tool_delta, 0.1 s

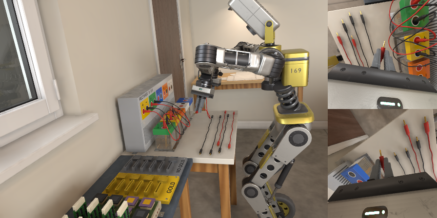R 263 441 1694, -17 98 10, 81 19 -56, 11. L 135 410 1291, -32 93 -18, -72 -12 68, 11. Base. Camera 579, -3 29 96, 99 11 0

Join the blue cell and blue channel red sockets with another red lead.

R489487490504486512489 L498525485490497512490 B500500500
